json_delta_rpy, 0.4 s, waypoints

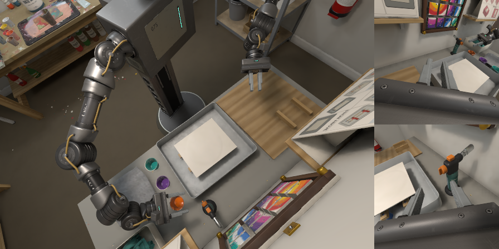R 578 -513 155, 57 69 -44, 78 -63 1, 58. L 553 32 289, 57 -78 -27, -81 -58 -5, 20. Base. Camera 645 -405 915, -33 21 -92, 78 62 -14

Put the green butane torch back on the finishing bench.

{"right": {"position": {"x": -6.8, "y": 0.5, "z": 5.4}, "rotation": {"roll": 0.3, "pitch": -0.1, "yaw": 0.1}}, "left": {"position": {"x": 0.5, "y": -0.2, "z": -0.2}}}
